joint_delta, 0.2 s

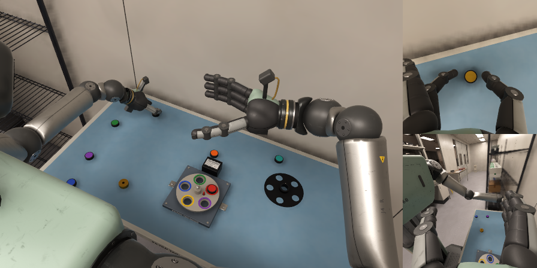R joints 49 54 -25 108 -66 56 148, 447 -119 483, -26 96 -9, 96 26 -2, 126, tips 0 -75 145, 23 74 147, 0 74 147, -23 74 147. L joints 36 20 -15 57 -39 -35 119, 779 249 47, 63 -25 -74, -37 -93 0, 46, tips 0 32 145, 23 -101 131, 0 -31 147, -23 -102 129. Torso joints 882. Base. Camera 13 -297 929, 61 26 -75, 43 -90 4

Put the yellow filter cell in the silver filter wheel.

L499496494479516516485499t500499500i500498498m500501500r500500500 B500500500
